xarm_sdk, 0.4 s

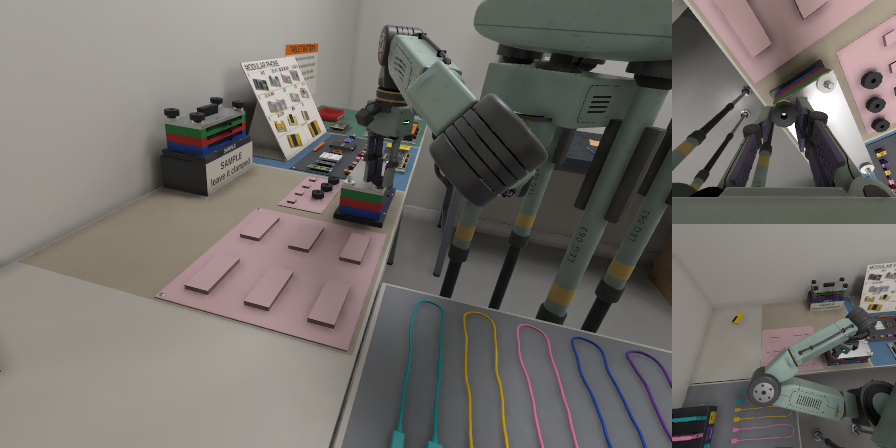R 406 -147 111, 0 0 -100, 23 -97 0, 29. Base. Camera 867 466 381, -45 -76 -46, -88 47 9
arm.set_servo_cartesian([405.9, -147.1, 110.7, 180.0, 0.1, 13.5])
arm.set_gripper_position(206)
base.move(0.0, 0.0, 0.0)

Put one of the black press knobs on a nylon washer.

arm.set_servo_cartesian([406.1, -148.1, 108.7, 180.0, 0.1, -37.2])
arm.set_gripper_position(162)
base.move(0.0, -0.1, 0.0)
